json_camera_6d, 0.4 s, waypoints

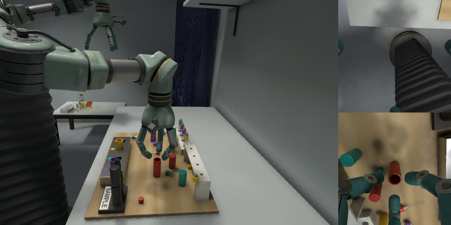R -34 117 595, -4 94 33, -80 -23 55, 35, tips 0 -26 147, 22 12 146, -22 13 146. L -303 -308 964, -4 94 33, 61 29 -74, 142, tips 0 82 147, 71 -41 147, -71 -41 147. Base. Camera 400, 4 -94 -33
{"right": {"position": [-0.034, 0.117, 0.595], "rotation": [-0.599, 0.242, -0.764, -0.800, -0.233, 0.553], "gripper": 0.035, "thumb": [0.000, -0.026, 0.147], "index": [0.022, 0.012, 0.146], "middle": [-0.022, 0.013, 0.146]}, "left": {"position": [-0.303, -0.308, 0.964], "rotation": [0.792, -0.169, 0.587, 0.609, 0.286, -0.740], "gripper": 0.142, "thumb": [0.000, 0.082, 0.147], "index": [0.071, -0.041, 0.147], "middle": [-0.071, -0.041, 0.147]}, "base": [0.000, 0.000, 0.000]}

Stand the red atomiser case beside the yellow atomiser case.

{"right": {"position": [-0.035, 0.144, 0.604], "rotation": [-0.598, 0.235, -0.766, -0.800, -0.224, 0.556], "gripper": 0.034, "thumb": [0.000, -0.025, 0.147], "index": [0.022, 0.012, 0.146], "middle": [-0.022, 0.013, 0.146]}, "left": {"position": [-0.303, -0.308, 0.964], "rotation": [0.792, -0.169, 0.587, 0.609, 0.285, -0.740], "gripper": 0.142, "thumb": [0.000, 0.082, 0.147], "index": [0.071, -0.041, 0.147], "middle": [-0.071, -0.041, 0.147]}, "base": [0.000, 0.000, 0.000]}
